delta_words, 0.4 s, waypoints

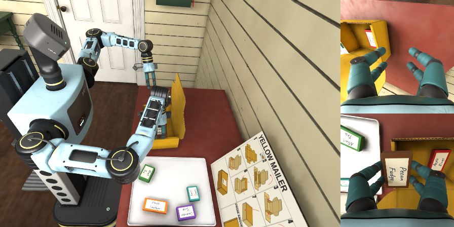R -5 690 586, 0 100 -1, -14 1 99, 49, tips 18 -33 131, 19 32 131, -19 32 131, -19 -33 131. L -59 673 925, 19 91 -37, -8 39 92, 46, tips 18 31 131, 19 -31 131, -19 -31 131, -19 31 131. Base. Camera 1594, 5 69 72, 100 -8 0

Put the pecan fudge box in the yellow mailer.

R left 9 away 70 tipaway 0 close 15t500515497i500477494m500476494r500524494 L right 0 tipaway 0 open 1t500499500i500500500m500500500r500500500 B500500500
